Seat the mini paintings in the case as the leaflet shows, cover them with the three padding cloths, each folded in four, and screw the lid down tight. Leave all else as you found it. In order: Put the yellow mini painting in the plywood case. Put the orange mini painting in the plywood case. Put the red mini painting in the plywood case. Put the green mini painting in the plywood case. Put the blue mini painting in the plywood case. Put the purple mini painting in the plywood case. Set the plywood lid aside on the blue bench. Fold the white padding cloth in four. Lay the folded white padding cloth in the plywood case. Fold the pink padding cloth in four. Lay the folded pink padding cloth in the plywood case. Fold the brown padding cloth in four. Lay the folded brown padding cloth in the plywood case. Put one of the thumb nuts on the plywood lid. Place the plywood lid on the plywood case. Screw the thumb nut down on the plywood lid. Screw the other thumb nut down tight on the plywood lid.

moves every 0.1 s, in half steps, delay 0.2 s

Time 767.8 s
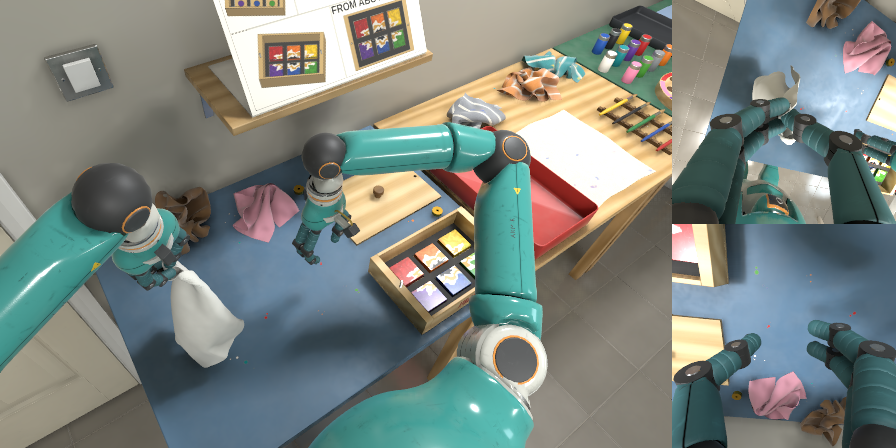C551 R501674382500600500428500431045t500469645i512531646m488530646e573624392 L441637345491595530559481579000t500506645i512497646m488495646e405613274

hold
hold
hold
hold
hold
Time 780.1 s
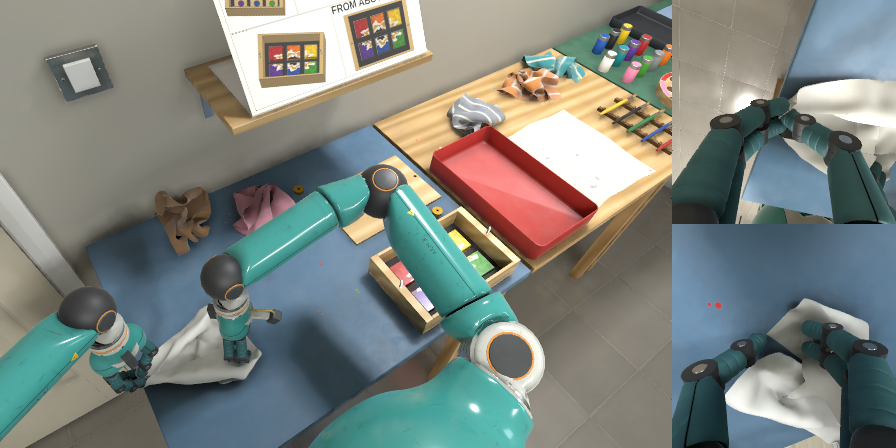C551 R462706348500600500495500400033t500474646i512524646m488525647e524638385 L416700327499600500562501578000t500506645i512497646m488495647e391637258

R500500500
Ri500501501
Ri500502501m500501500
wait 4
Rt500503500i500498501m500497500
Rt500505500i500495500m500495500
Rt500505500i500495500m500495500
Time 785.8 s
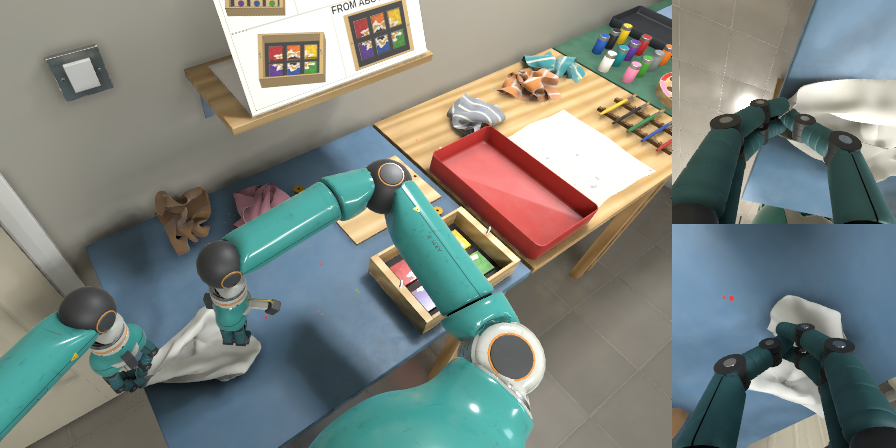C551 R462697348500600500494500400000t500501644i512501645m488499645e525635385 L416700327499600500562501578000t500505645i512497646m488495647e391637258

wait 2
Rt500498500i500501500m500502501
hold
Ri500501500
Rt500499500
Rt500496500i500503500m500506501
Rt500485502i500514502m500516503
Rt500475502i500524502m500527502
Rt500474501i500522501m500522501
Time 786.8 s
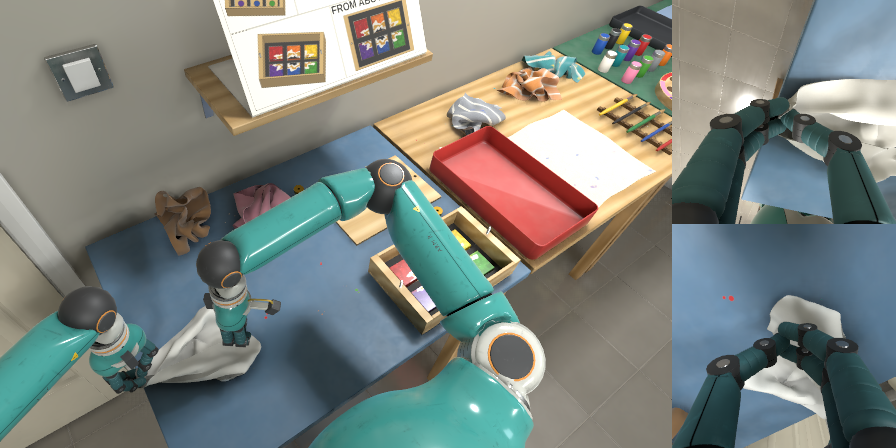C551 R462697348500600500494500400000t500496643i512503645m488502645e525635385 L416700327499600500562501578000t500505645i512497646m488495647e391637258

Ri500517500m500517500
Rt500493500
Ri500504500m500504500
hold
hold
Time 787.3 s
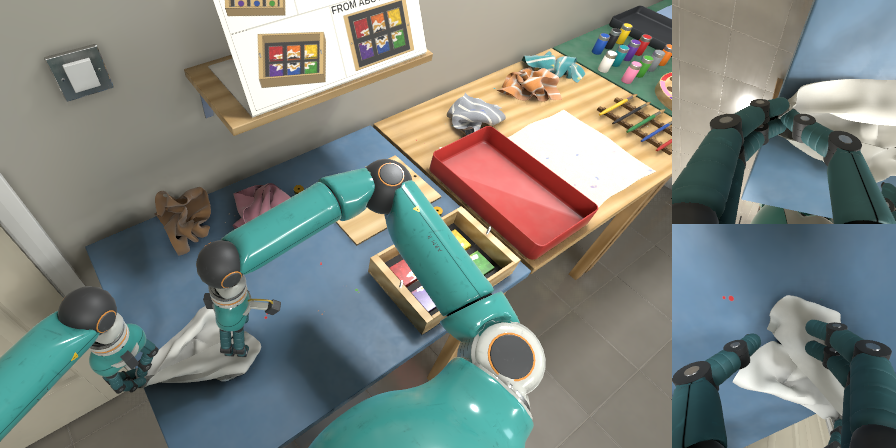C551 R462697348500600500495500400044t500468645i512529647m488530647e525635385 L416700327499600500562501578000t500505645i512497646m488495647e391637258

Rt500501500
hold
Ri500499499m500499499
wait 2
R500500500498508499500t500502500i500498500m500498500
R498500499498516499500t500510498i500493499m500493499
R496500499501524498500t500502500i500498500m500498500
R497500497501528498500t500510497i500492498m500492498e495486492
R497500497500530500500t500498501i500501500m500501500
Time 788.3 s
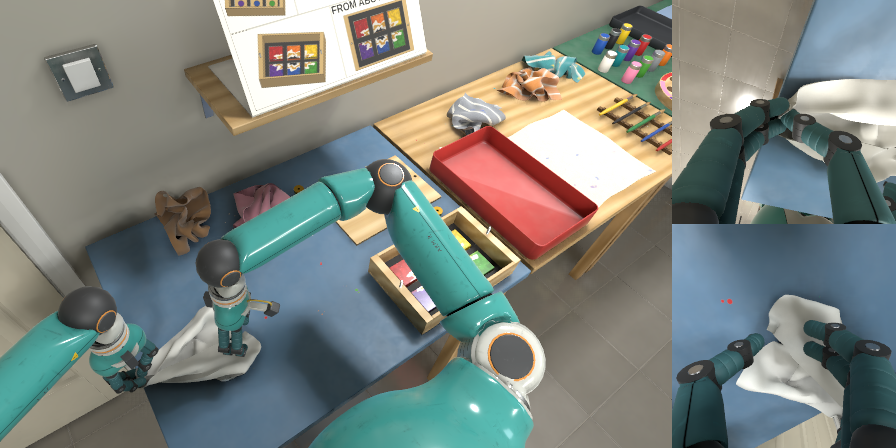C551 R462697348500600499486499401034t500474644i512525646m488525646e525635385 L416700327499600500562501578000t500505645i512497646m488495647e391637258

R496500499500532500500i500502501m500502501
R496502501500534500500
R496502499500534500500
R494502498500534500500
R494502498500532500500
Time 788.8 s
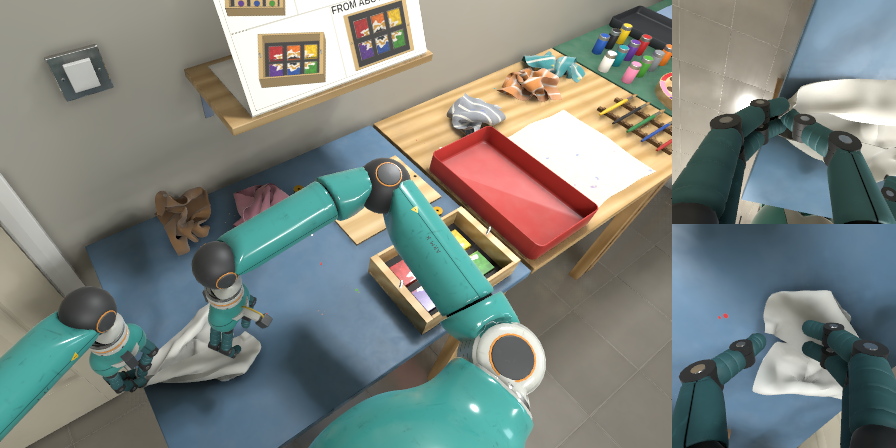C551 R461697347500600499457500410035t500474645i512526647m488526647e524633383 L416700327499600500562501578000t500505645i512497646m488495647e391637258

R494502498500532500500
R494504498500534500500e495488492
R494506498500532500500
R494510498502528501500
R496520499500524500500
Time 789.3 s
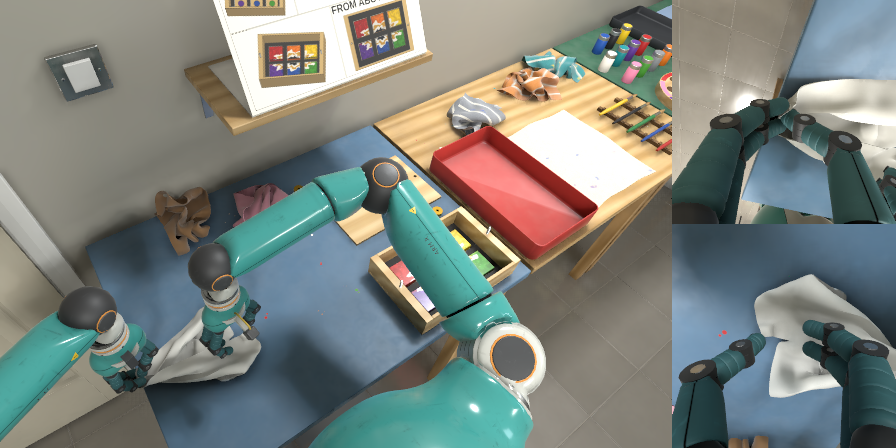C551 R459698347500600499430500428036t500473645i512526647m488526647e523632382 L416700327499600500562501578000t500505645i512497646m488495647e391637258

R496526499500518500500
R498528499500514500500
R499522497500510500500
R499512497
hold
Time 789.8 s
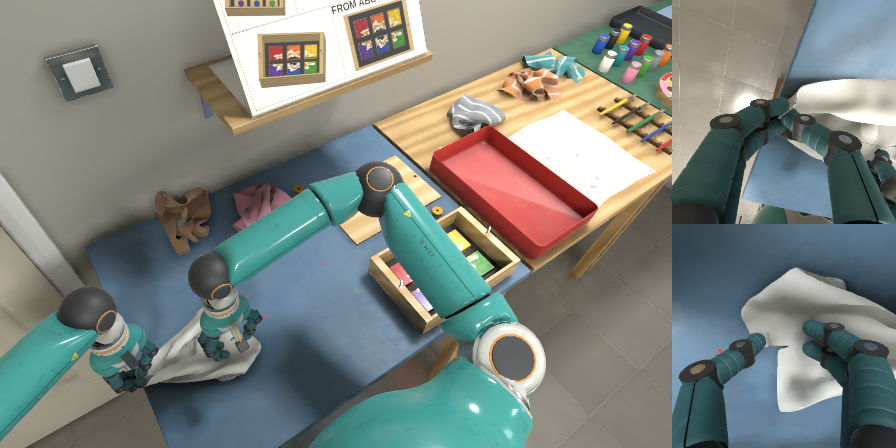C551 R458704346500600499418500443036t500473645i512526647m488526647e521633381 L416700327499600500562501578000t500505645i512497646m488495647e391637258

R500500500500500500500
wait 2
R499502502
R499504502
R500508500
R500510500
R500510500
